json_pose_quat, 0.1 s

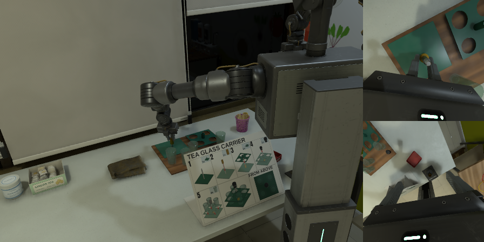R 381 -71 491, 0 0 -100, 0 -100 0, 110. L 543 530 83, 35 -13 -93, -33 -95 0, 21. Base. Camera -916 509 913, 90 -3 -44, -7 -100 -7
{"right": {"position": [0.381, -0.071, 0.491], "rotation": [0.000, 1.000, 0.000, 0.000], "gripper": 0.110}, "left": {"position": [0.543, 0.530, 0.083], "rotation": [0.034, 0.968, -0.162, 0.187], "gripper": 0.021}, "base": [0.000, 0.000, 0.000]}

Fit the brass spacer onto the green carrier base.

{"right": {"position": [0.380, -0.072, 0.491]}, "left": {"position": [0.542, 0.529, 0.060], "rotation": [0.035, 0.968, -0.162, 0.186], "gripper": 0.000}}
